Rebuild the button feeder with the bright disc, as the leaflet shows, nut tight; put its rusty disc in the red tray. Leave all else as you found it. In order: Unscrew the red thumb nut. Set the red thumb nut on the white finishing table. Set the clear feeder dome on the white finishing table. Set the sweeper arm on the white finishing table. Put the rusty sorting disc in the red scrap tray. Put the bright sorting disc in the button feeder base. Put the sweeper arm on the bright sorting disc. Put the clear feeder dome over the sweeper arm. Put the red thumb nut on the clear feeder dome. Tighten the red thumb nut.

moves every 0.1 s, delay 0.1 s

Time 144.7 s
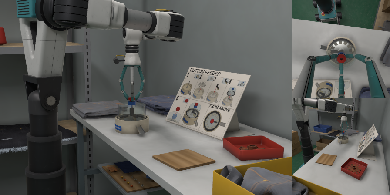C510 R485579697500600500498500600026t500480699i517512700m485509699e520500615

R498499500500509500500e500506498
R498499500500521500500
R499499500500539500500
R498499500500555499500
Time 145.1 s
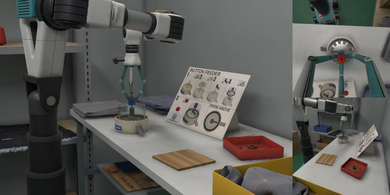C510 R485579697500600500517500599025t500481699i517511700m486509699e520501615

R498499500500566499500m515490494
R498499500500571500500
R498499500500572500500
R499499500500573500500
